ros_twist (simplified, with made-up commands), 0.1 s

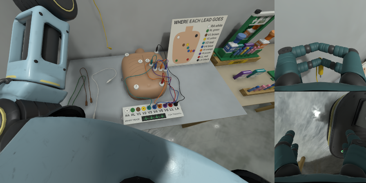R -51 -290 429, -5 0 -100, -5 100 0, 112, tips 19 -66 131, 19 66 131, -19 66 131, -19 -66 131. L 623 408 1504, 99 -1 -16, -1 -100 0, 0, tips 19 2 108, 19 -7 111, -19 -4 106, -19 9 105. Base. Head 20 62. Camera 112 22 1357, 44 16 -88, 33 -94 0

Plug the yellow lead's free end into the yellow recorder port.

right_twist: {linear: {x: 0.000, y: 0.000, z: 0.000}, angular: {x: 0.00, y: 0.00, z: 0.00}}
right_gripper: {position: 0.112}
right_thumb: {thumb_x: 0.000, thumb_y: 0.000, thumb_z: 0.000}
right_index: {index_x: 0.000, index_y: 0.000, index_z: 0.000}
right_middle: {middle_x: 0.000, middle_y: 0.000, middle_z: 0.000}
right_ring: {ring_x: 0.000, ring_y: 0.000, ring_z: 0.000}
left_twist: {linear: {x: -0.077, y: -0.048, z: -0.004}, angular: {x: 0.00, y: 0.12, z: 0.00}}
left_gripper: {position: 0.000}
left_thumb: {thumb_x: 0.000, thumb_y: 0.000, thumb_z: 0.000}
left_index: {index_x: 0.000, index_y: 0.000, index_z: 0.000}
left_middle: {middle_x: 0.000, middle_y: 0.000, middle_z: 0.000}
left_ring: {ring_x: 0.000, ring_y: 0.000, ring_z: 0.000}
cmd_vel: {linear: {x: 0.000, y: 0.000}, angular: {z: 0.00}}
head: {pan: 0.00, tilt: 0.00}
